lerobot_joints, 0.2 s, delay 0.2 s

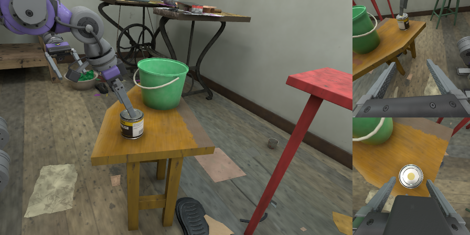R joints 4 20 122 1 54 0, 543 -217 105, 38 -3 -93, -7 -100 0, 80. L joints 15 33 137 59 86 73, 463 118 96, 17 -81 -57, -98 -16 -6, 80. Torso joints 13. Camera 331 -726 409, 53 67 -52, 82 -57 11
{"right_j1.pos": 4.0, "right_j2.pos": 20.4, "right_j3.pos": 121.9, "right_j4.pos": 1.1, "right_j5.pos": 53.7, "right_j6.pos": -0.3, "right_grip.pos": 100, "left_j1.pos": 15.4, "left_j2.pos": 32.6, "left_j3.pos": 137.4, "left_j4.pos": 59.1, "left_j5.pos": 85.7, "left_j6.pos": 72.6, "left_grip.pos": 100, "t1.pos": 12.6}

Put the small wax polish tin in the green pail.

{"right_j1.pos": 3.8, "right_j2.pos": 27.1, "right_j3.pos": 125.9, "right_j4.pos": 0.8, "right_j5.pos": 53.6, "right_j6.pos": 0.0, "right_grip.pos": 100, "left_j1.pos": 15.4, "left_j2.pos": 32.6, "left_j3.pos": 137.4, "left_j4.pos": 59.1, "left_j5.pos": 85.7, "left_j6.pos": 72.6, "left_grip.pos": 100, "t1.pos": 12.6}
